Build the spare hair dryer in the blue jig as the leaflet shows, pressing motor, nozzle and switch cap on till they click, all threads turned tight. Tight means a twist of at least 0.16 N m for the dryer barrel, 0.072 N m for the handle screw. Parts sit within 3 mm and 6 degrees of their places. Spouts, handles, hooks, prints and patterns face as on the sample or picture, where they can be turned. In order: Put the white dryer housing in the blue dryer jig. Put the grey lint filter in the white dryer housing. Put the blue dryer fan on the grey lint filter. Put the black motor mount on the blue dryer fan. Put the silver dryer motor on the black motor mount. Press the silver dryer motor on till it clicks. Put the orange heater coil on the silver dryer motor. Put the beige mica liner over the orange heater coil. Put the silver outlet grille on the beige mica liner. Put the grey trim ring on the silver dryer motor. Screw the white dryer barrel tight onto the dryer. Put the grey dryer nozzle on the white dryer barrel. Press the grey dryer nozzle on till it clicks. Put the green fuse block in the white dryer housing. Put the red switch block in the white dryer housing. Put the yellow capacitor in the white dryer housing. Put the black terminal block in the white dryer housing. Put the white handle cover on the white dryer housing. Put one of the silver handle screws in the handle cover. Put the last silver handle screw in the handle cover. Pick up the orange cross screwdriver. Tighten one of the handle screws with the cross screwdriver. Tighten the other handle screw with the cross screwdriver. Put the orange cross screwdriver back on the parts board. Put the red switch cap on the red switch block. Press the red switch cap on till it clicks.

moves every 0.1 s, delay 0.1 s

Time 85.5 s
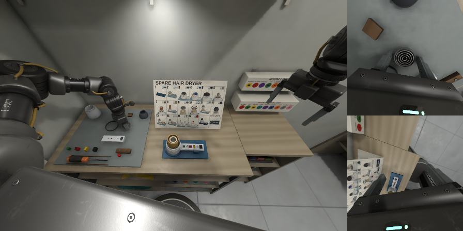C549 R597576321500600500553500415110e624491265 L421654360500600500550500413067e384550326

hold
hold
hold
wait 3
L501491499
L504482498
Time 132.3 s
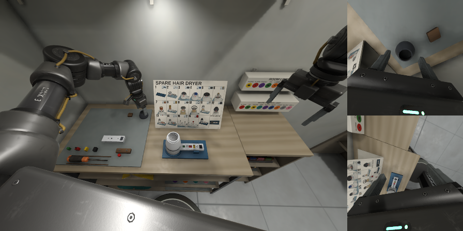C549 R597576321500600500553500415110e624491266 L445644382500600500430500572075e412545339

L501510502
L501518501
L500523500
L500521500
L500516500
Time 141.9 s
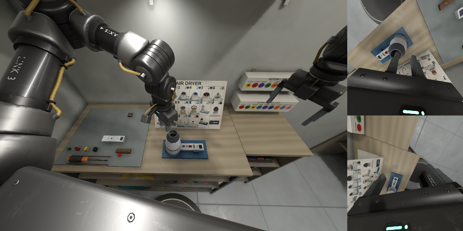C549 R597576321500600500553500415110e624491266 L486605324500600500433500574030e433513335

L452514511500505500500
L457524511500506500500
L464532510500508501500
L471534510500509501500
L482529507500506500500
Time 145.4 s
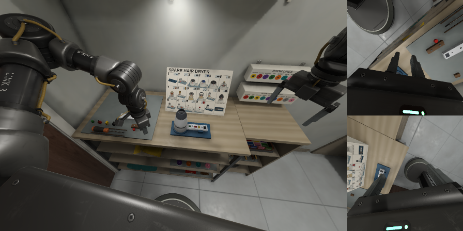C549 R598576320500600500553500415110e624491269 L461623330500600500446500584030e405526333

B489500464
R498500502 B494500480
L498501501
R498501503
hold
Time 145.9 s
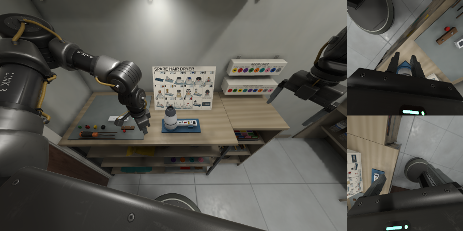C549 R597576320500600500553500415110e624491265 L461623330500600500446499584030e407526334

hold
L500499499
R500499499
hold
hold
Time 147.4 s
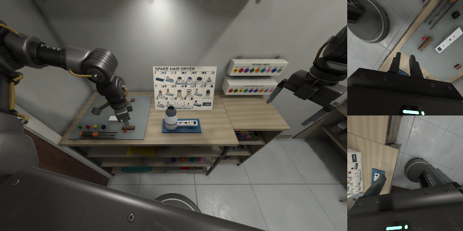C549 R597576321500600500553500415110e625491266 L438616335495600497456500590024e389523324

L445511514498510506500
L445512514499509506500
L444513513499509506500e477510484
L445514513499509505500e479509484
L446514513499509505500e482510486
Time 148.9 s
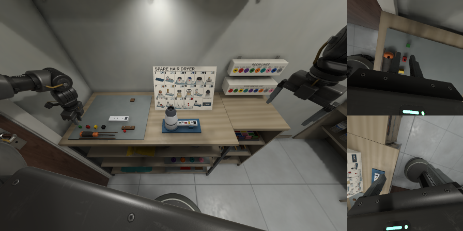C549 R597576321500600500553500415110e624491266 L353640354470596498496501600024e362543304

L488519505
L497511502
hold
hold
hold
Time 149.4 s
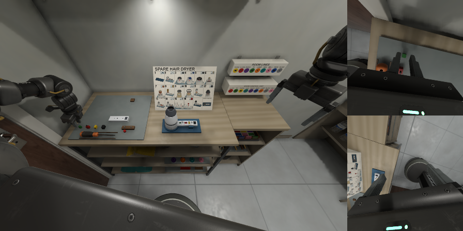C549 R597576321500600500553500415110e624491266 L347647356469595500498500600024e362549305

L500500501
hold
L501502500
L501506499500498500500
L501510499500497500500
L501512499500497500500
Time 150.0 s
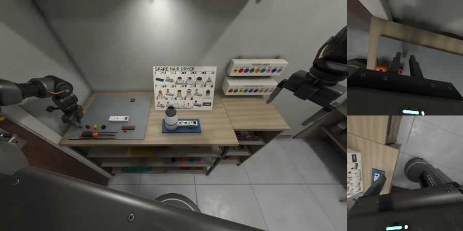C549 R597576321500600500553500415110e624491266 L348648356469595499497500600024e362550306

L500511500e502510503
L500507500e500509500
L500503499
hold
hold
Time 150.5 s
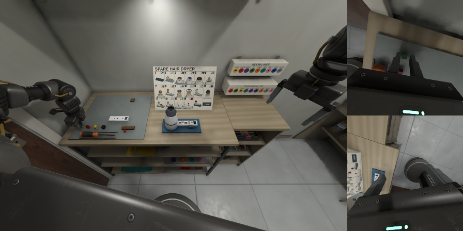C549 R597576321500600500553500415110e624491265 L348653356469595499495500600024e363553306

L500500500500500500484
hold
hold
hold
hold
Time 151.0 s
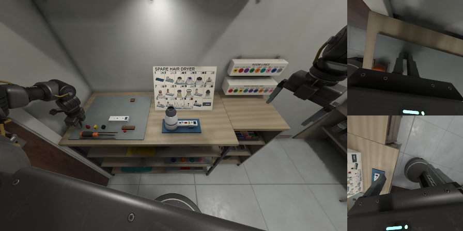C549 R597576321500600500553500415110e624491266 L348653355469595499495500600011e363553306

hold
L501491500
L505482500
L516473501
L529468501
L542467503
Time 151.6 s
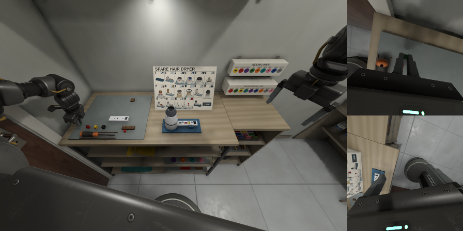C549 R597576321500600500553500415110e625491266 L352645356469595499495499600011e362550305

L549473503499500500500
L554477504e520483521
L555480503e525477524
L555481503e529475525
L555482503e533474525
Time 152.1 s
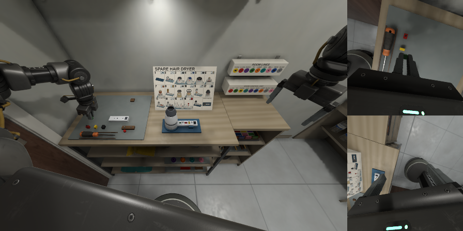C549 R597576321500600500553500415110e624491265 L379632358469595499495500600011e369541313

L556482503e536474524
L556482503e539475523
L555482503500501500500e542474521
L555481503e543474518
L555481503e544478516
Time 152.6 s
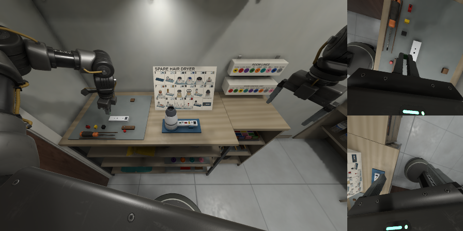C549 R597576321500600500553500415110e624491265 L407622360469595499496500600011e388528325

L555480502e547476513
L555478503e547477510
L553477503e545480507
L552476502499501499500e547477503
L552474502e547477500
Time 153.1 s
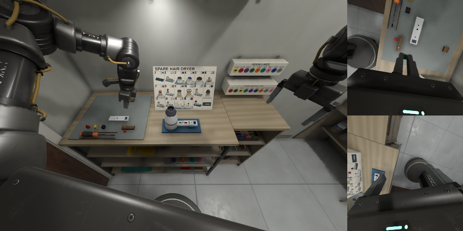C549 R597576321500600500553500415110e624491266 L436611362469595499496500600011e412516332

L550470502500501500500e546478497
L549468501e547476492
L547466501e545476488
L545466500e543479487
L545467499500501500500e546479483
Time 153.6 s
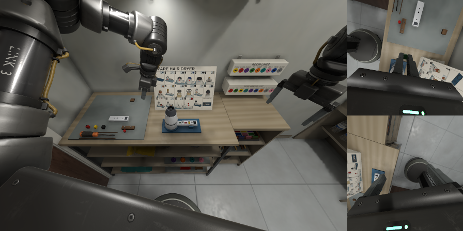C549 R597576321500600500553500415110e624491266 L462594363469595499497500600011e437503329

L547470499e548483482
L547481499500501500500e547495486
L547496499
L546515499
L542530499
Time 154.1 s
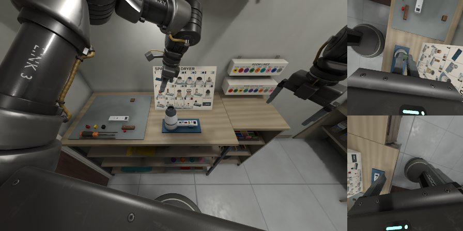C549 R597576321500600500553500415110e624491266 L486585363469595500498500600011e461498323

L537542499
L530548499
L525553498
L520554499
L515555499
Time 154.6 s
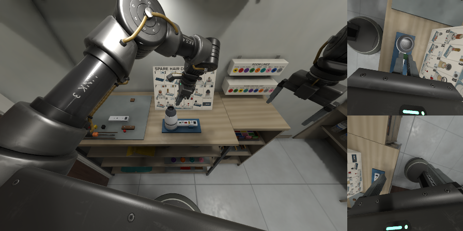C549 R597576321500600500553500415110e624491265 L503609362468595499498500600011e479516325

L512556500500501499500
L507555500
L505553500e506547505
L502541500e503540504
L500528500
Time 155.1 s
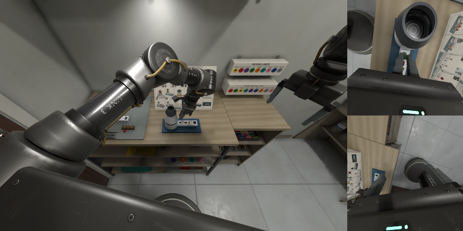C549 R597576321500600500553500415110e624491265 L508637362469595499499501600011e486539328

L500513500
hold
hold
hold
hold
hold
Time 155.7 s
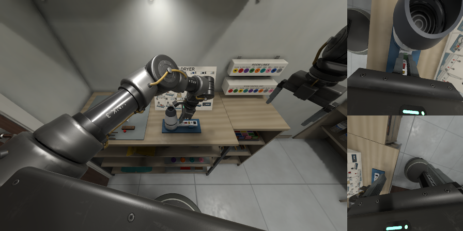C549 R597576321500600500553500415110e624491266 L508643362469595499499500600011e487547328

hold
L500500500
L500502501
L500504501
L500505501
L500506501
L500506500
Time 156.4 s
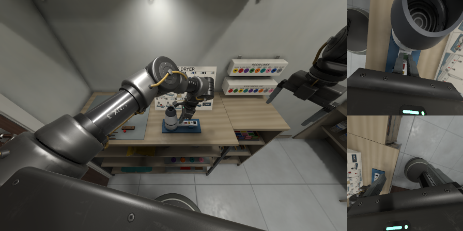C549 R597576321500600500553500415110e624491266 L508644363469595499499500600011e487548328

L500505500
L500505500
L500506500e500510500
L499507500
L499505500
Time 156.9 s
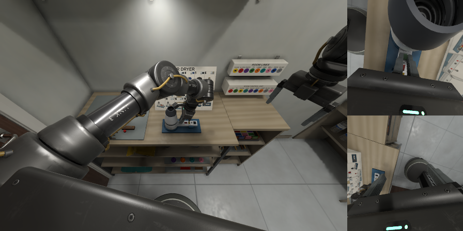C549 R597576321500600500553500415110e624491266 L508647363469595499499500600011e488551328

L500501500
hold
hold
L500501500500500500507
hold
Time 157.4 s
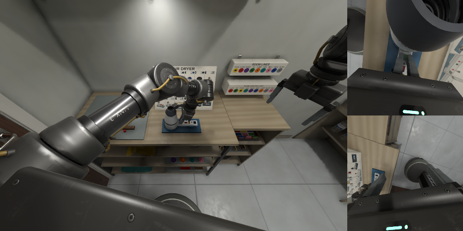C549 R597576321500600500553500415110e624491266 L508647363469595499499500600011e488552327

hold
hold
L500499500
L500493500
L500483500
L499468500
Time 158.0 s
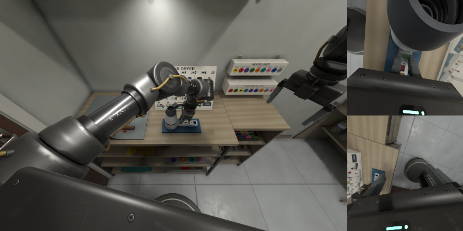C549 R597576321500600500553500415110e624491265 L508646363469595499499500600018e488551327

L497456500
L495448500
L493445499
L490445500500499500500e485454498
L487445500500499500508e484452495
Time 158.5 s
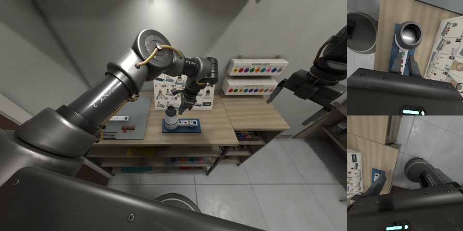C549 R597576321500600500553500415110e624491265 L506621363469595500499500600018e482533329

L483446499e482451492
L479448499499500499500e479454492
L475450500e475455490
L471453500500500499500e472457489
L464458499500500499500e465461490
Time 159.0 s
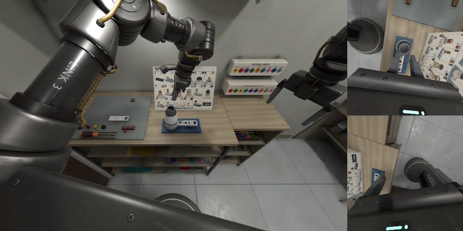C549 R597576321500600500553500415110e624491266 L496594363471596500499500600026e472508325

L459464499500500498500
L455477499500500497500
L453492499500499496500
L452510499499499496500
L454523500499500496500
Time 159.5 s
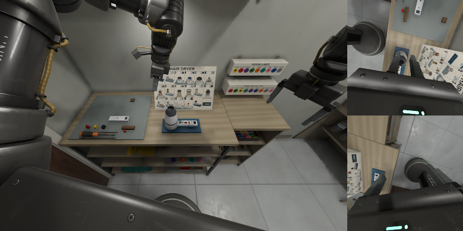C549 R597576321500600500553500415110e624491266 L473582362476597500498499600026e448493322

L455532499500500496500
L457535499500500496500
L457536499500500496500e450524508
L457535498500500496500e448531508
L455533498500499496500e447531503
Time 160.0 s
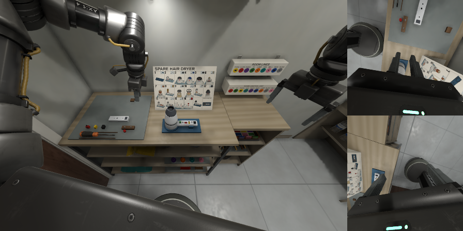C549 R597576321500600500553500415110e624491265 L450599361483599500498500600026e420501327

L453531499500499497500e449529498
L451528498500500497500e451527493
L451526497500500497500e449530489
L450523497500500497500e452528485
L448522498500500497500
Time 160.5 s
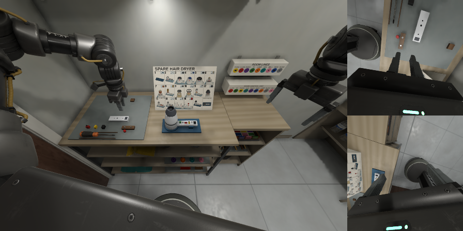C549 R597576321500600500553500415110e624491265 L425614359490599499497500600026e393517324

L448520498500500497500
L449519498500500498500e461525478
L447519497500499498500e463525476
L447518498501499498500e468523476
L447518498501500498500e471524476
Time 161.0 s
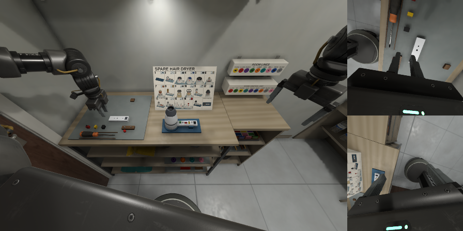C549 R597576321500600500553500415110e624491265 L398625358495600499497500600026e372530313

L448518498500500498500e476520478
L448519497500500498500e481519481
L449520498500500498500e484519483
L452524498
L458527498
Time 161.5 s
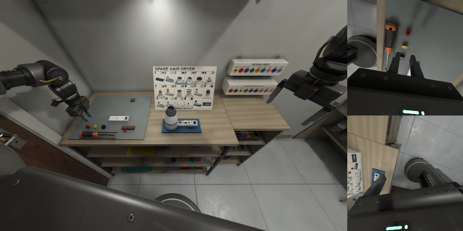C549 R597576321500600500553500415110e624491266 L370635356499600500497500600026e360541302

L472526498500500500500e497518498
L486520500e498515500
L496512500501500500500e500506500
hold
hold
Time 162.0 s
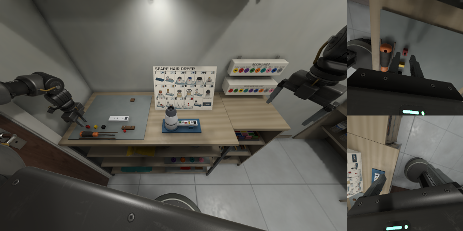C549 R597576321500600500553500415110e624491265 L360646355500600500497500600026e359548301

hold
L500506500
L501513500500499500500
L501518500
L501518501
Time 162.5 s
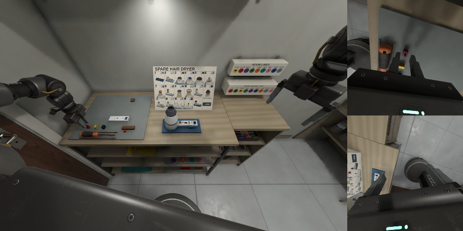C549 R597576321500600500553500415110e624491266 L361649355500600500496500600026e359549302

L500512500
L500506499
hold
hold
L500500500500500500483
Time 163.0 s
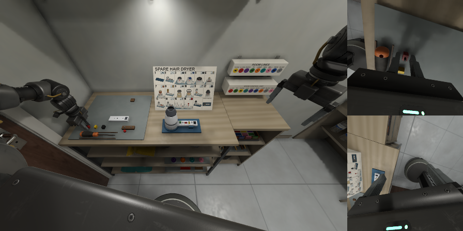C549 R597576321500600500553500415110e624491266 L361654355500600500496500600026e360551303

hold
hold
L500500500
hold
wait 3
L501492500
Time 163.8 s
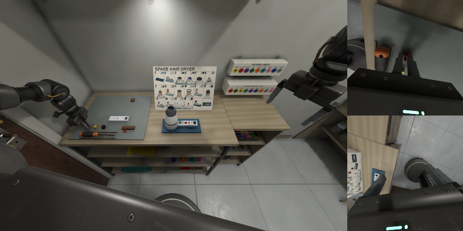C549 R597576321500600500553500415110e624491266 L360654355500600500496500600013e360551303

L504483500
L515475500
L528470500
L541471501
L549475501
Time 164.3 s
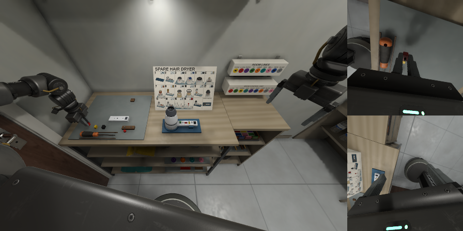C549 R597576321500600500553500415110e625491266 L366645356500600500496499600013e359548301

L552480501
L553483501
L554484501e518488520
L555485500
L555485500
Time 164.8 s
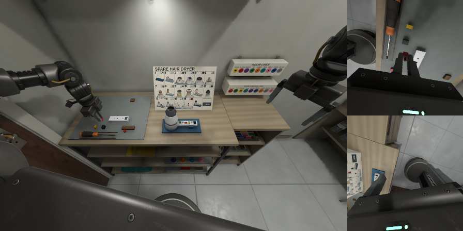C549 R597576321500600500553500415110e624491266 L393634357499600500496500600013e365542308

L555486501
L554487501
L554487501e532486524
L554486501e535480523
L555485501500501499500e538481522
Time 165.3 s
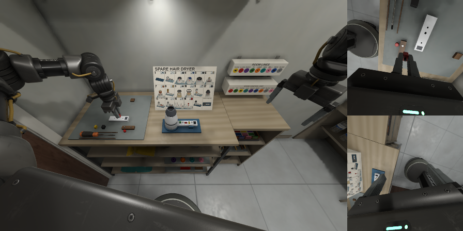C549 R597576321500600500553500415110e624491265 L421627357499600500496500600013e379537320

L554486500e538485520
L553486500
L553485501
L554485501e548480514
L554484501e550478511
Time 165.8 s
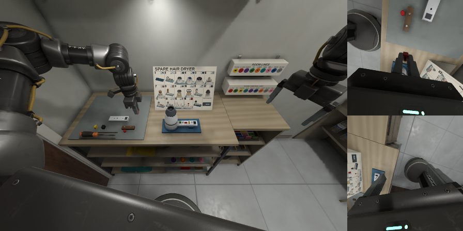C549 R597576321500600500553500415110e624491266 L450619358500600500497500600013e399529331

L553481501
L553480502
L552481502500501500500
L552483503
L552488503
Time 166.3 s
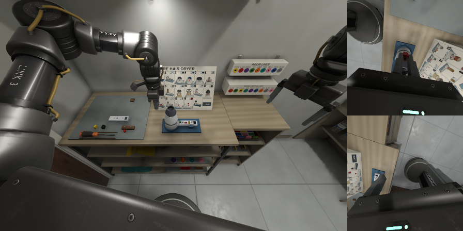C549 R597576321500600500553500415110e624491266 L478609360500600500497500600013e425520336

L553499504
L551512504
L547525504
L541535503
L533544503
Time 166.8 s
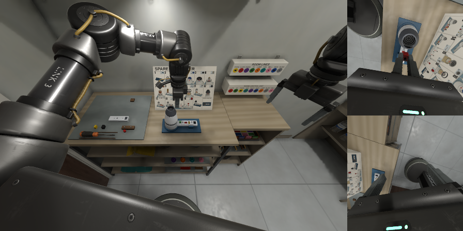C549 R597576321500600500553500415110e624491266 L504611362499600500498500600013e451524337

L526549502
L517551502
L510550501
L503539501
L500526500
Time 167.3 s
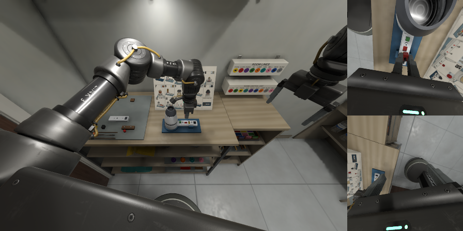C549 R597576321500600500553500415110e624491265 L517636363500600500498500600013e467542337

L499512500
hold
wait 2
L500500500
hold
hold
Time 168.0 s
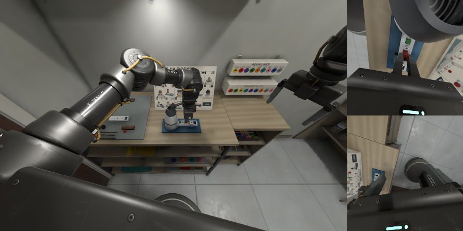C549 R597576321500600500553500415110e624491265 L517643363500600500498500600013e468547337

hold
L500502500
L500504500
L500505499
L500506500
L500506500
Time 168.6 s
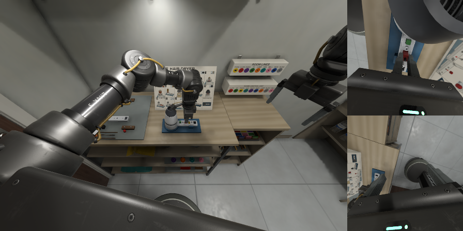C549 R597576321500600500553500415110e624491265 L517644363500600500498500600013e468548337

L499506500
L499505500
L500505500
L500505500
L500504500
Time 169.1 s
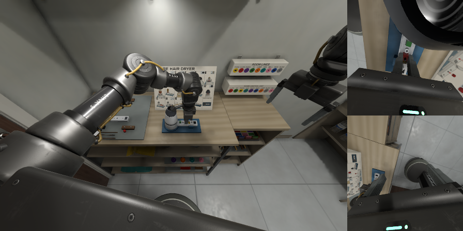C549 R597576321500600500553500415110e624491265 L517648363500600500498500600013e469550337

hold
hold
L500501500500500500510
L500501500500500500507
hold
hold
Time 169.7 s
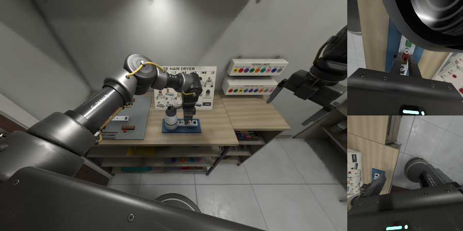C549 R597576321500600500553500415110e624491266 L517648363500600500498500600021e469551336

L500497500
L499489500
L499479500
L499468500
L496459500
